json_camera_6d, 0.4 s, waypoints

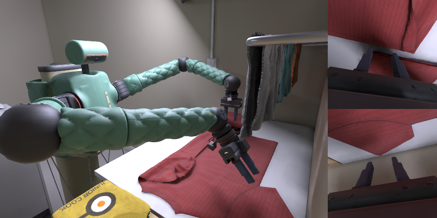R 281 210 584, 53 83 -18, 63 -25 73, 44. L 398 53 1091, 7 94 32, -77 -15 62, 44. Base. Camera 1285, -4 -96 -29
{"right": {"position": [0.281, 0.210, 0.584], "rotation": [-0.564, 0.502, 0.656, 0.634, -0.246, 0.733], "gripper": 0.044}, "left": {"position": [0.398, 0.053, 1.091], "rotation": [-0.630, 0.293, -0.719, -0.773, -0.148, 0.617], "gripper": 0.044}, "base": [0.000, 0.000, 0.000]}

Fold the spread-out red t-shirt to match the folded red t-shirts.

{"right": {"position": [0.308, 0.266, 0.576], "rotation": [-0.564, 0.500, 0.657, 0.634, -0.248, 0.733], "gripper": 0.044}, "left": {"position": [0.483, 0.123, 1.041], "rotation": [-0.521, 0.700, -0.489, -0.774, -0.145, 0.617], "gripper": 0.041}, "base": [0.000, 0.000, 0.000]}
